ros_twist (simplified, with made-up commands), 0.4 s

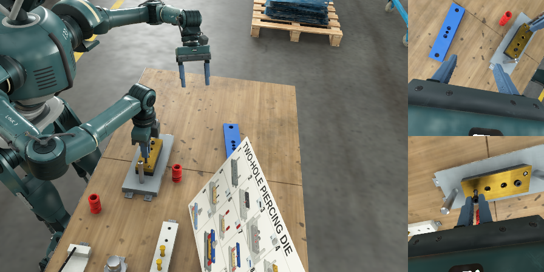R 432 -34 100, 1 0 -100, -24 97 0, 11. L 482 233 212, 31 -44 -84, -81 -58 0, 72. Base. Camera 876 -784 925, -24 71 -66, 93 37 6

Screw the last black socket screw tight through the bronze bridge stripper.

right_twist: {linear: {x: 0.000, y: -0.001, z: -0.023}, angular: {x: 0.00, y: 0.00, z: 0.00}}
right_gripper: {position: 0.000}
left_twist: {linear: {x: 0.000, y: 0.000, z: 0.000}, angular: {x: 0.00, y: 0.00, z: 0.00}}
left_gripper: {position: 0.072}
cmd_vel: {linear: {x: 0.000, y: 0.000}, angular: {z: 0.000}}
